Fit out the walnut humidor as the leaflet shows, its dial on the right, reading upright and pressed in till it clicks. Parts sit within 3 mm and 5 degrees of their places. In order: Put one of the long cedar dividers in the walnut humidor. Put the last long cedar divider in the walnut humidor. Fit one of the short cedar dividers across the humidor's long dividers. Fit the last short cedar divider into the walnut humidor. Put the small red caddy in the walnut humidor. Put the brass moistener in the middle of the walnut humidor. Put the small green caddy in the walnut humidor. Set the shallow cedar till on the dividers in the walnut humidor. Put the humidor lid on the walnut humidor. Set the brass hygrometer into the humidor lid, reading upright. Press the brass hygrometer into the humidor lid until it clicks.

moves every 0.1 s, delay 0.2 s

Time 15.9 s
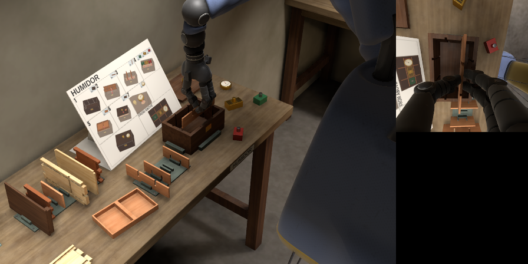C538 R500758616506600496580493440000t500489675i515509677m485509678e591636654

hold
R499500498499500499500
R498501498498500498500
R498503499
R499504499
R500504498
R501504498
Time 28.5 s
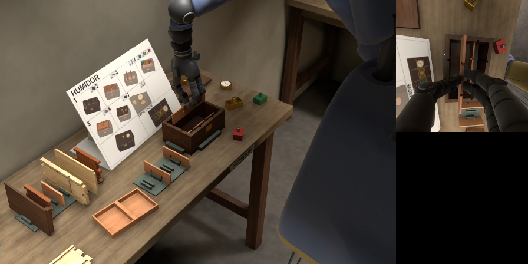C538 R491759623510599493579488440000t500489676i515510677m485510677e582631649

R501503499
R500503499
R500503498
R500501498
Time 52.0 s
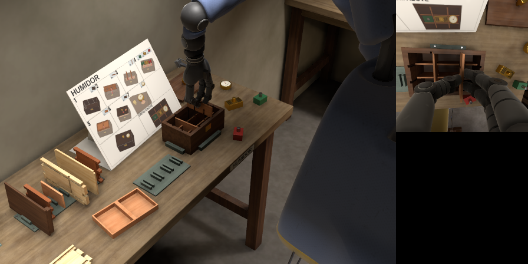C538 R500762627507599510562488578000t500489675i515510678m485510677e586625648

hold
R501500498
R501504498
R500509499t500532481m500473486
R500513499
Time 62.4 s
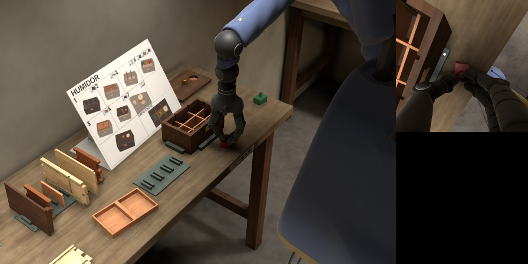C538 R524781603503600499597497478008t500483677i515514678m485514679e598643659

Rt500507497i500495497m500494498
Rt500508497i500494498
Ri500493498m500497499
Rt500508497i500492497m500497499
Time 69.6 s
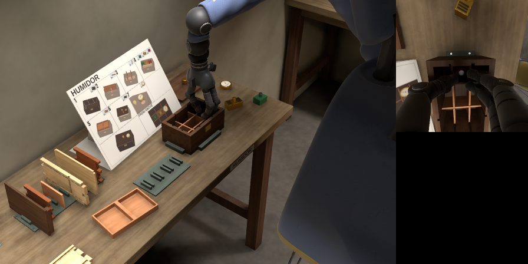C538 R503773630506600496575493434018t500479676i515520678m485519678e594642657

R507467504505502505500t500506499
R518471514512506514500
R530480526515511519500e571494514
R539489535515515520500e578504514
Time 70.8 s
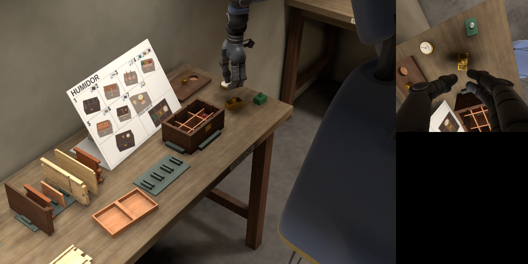C538 R530763661497600500545502411018t500479677i515520678m485520678e635641664

R500510499500500499500
R500505498
R500503498
hold
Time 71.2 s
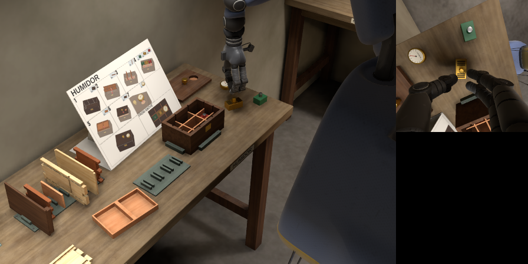C538 R532770663502600494542494410018t500479677i515520678m485520678e632644665

hold
hold
hold
hold
hold
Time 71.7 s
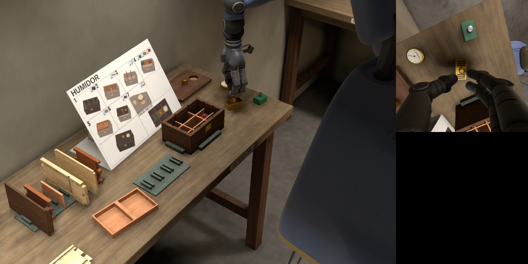C538 R532771663503600494542494410018t500479677i515520678m485520678e631645665

R499502498500499500500
R499506497500498500500
R498512496500497500500
R498516496500496500500
R498517497
R499515498
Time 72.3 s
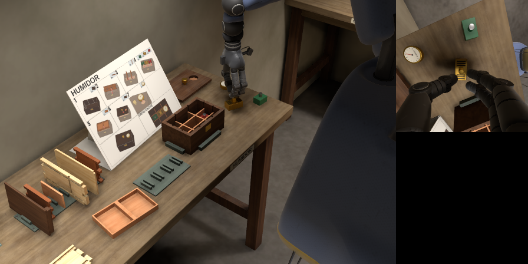C538 R532774663503600494545494411018t500479677i515520678m485520678e630646665

R500510499
R501506499
hold
hold
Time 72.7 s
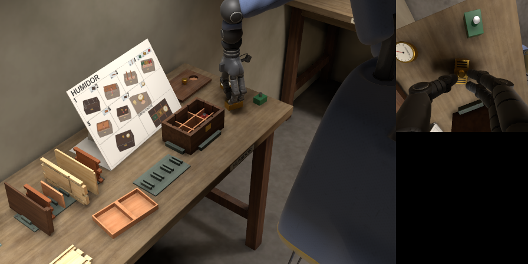C538 R531781662503600494547493412018t500479677i515520678m485520678e628650666

hold
Rt500505500i500495500m500495500
hold
Rt500506500i500495500m500495500
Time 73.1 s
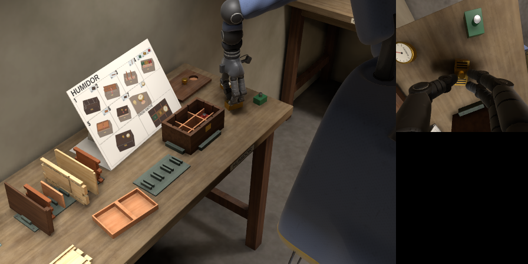C538 R532782662503600494547494412018t500479677i515520678m485519678e628650666

Rt500506500i500500499m500500499
Rt500506500
Rt500504498i500495499m500495499
R500500498t500504497i500493498m500494499
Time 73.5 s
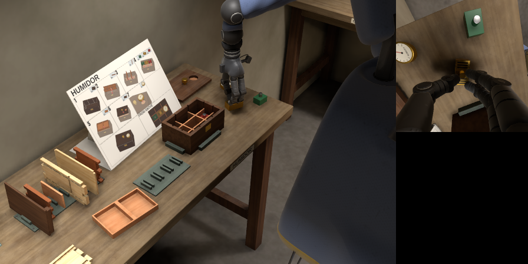C538 R532781662503600494547494412009t500486677i515517678m485517678e628650666

Rt500505497i500491498m500493499
Rt500507497
Ri500491498m500497499
Rt500508496i500491497m500498499
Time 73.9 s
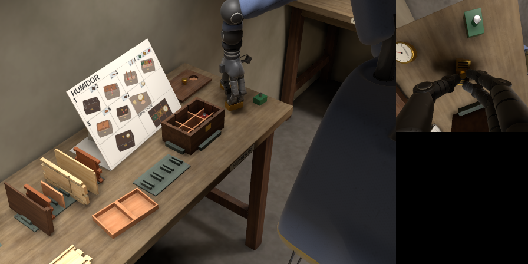C538 R532782662503600494547494412005t500486676i515517678m485511677e628650666

Rt500509496i500490497m500498499
Rt500510496m500498499
hold
Rt500511495i500488496m500497499
R500496498
R500491498t500513495i500487496m500497499
R500482498501500501500e503491498
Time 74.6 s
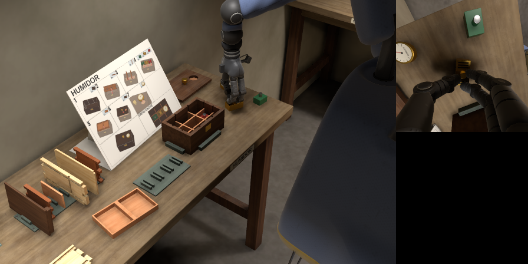C538 R532781662503600494547493412002t500487676i515516678m485506675e628650666

R499469497502499501500i500486495e505483496
R494456491505498504500t500505498i500489496m500502501e512479495
R489448483509497508500t500506497i500487495m500501500e518477494
R480449473515495513500t500509496i500486495m500499500e516476493
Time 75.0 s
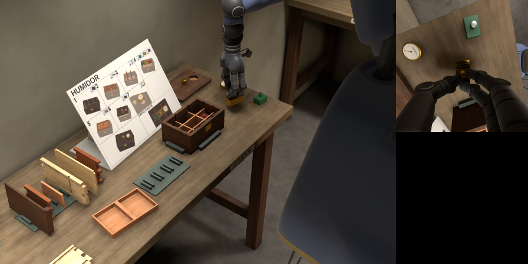C538 R531773662502600496547496412000t500490675i515516679m485505675e630646665

R471457461519492516500t500511495i500485494m500497499e506481494
R463470452518490515500t500513494i500483494m500495498e486485494
R458483449511489510500t500514493i500482493m500495498e466487493
R455494449501490501500t500515492i500481492m500495497e448489491
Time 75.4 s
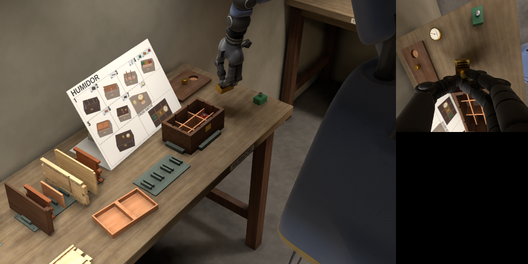C538 R521753650482597518553525419000t500490675i515516679m485505675e635636663

R455500451492490490500i500480492m500495498e434492488
R458503455487491483500t500515493e427498485
R464506462483493479500e425502481
R473512472484495480500e436510484
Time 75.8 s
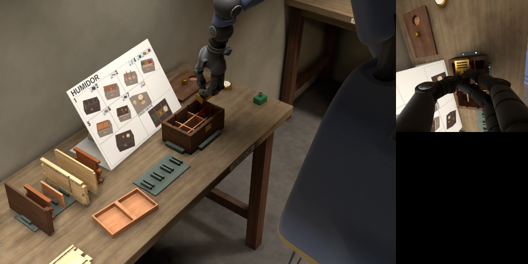C538 R503752629483598514565522427000t500490675i515516679m485503674e613629658

R484520483489497487500e455518491
R493524492495498494500
R499519497
R501512498
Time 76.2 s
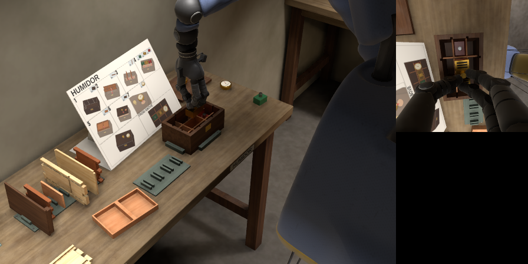C538 R493759619506600495571492430000t500490675i515516679m485503674e587632651

R501506499
R500503499
hold
hold
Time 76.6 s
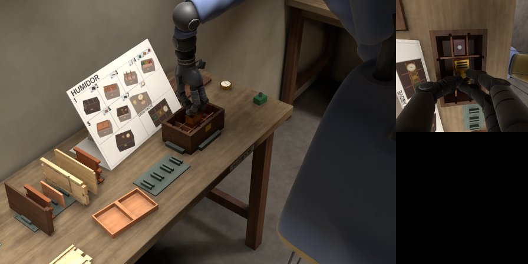C538 R493764618507600495572492431000t500490675i515516679m485503674e584636652

hold
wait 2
R501500499501501501500
R502501500505502503500
R503502500508503504500
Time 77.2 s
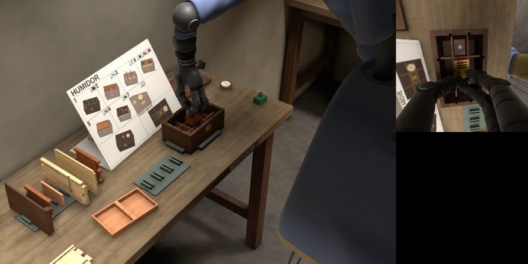C538 R493764619507600495572492431000t500490675i515516679m485503674e584637652

R502503499508503504500
R501503497506502503500t500514493i500479491
R501503496
R501502494
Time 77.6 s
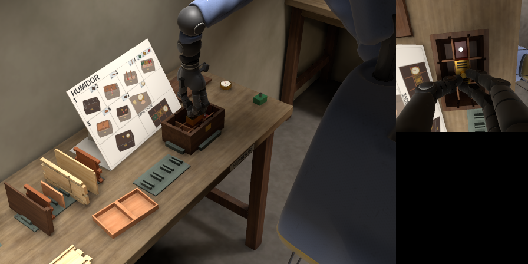C538 R494766619501600504569502428000t500490675i515516679m485503674e585636652

R500501495498500500500
R499501498495500498500
R499502502493500497500
R498503502493500497500
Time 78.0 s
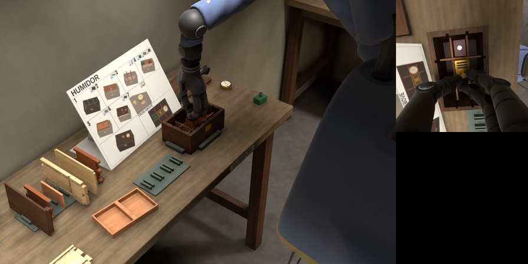C538 R494767618501600504569502428000t500490675i515516679m485503674e585637652

R499504502494500498500
R500506502496500498500
R501507502e498506501
R501498499500500500500e501502501
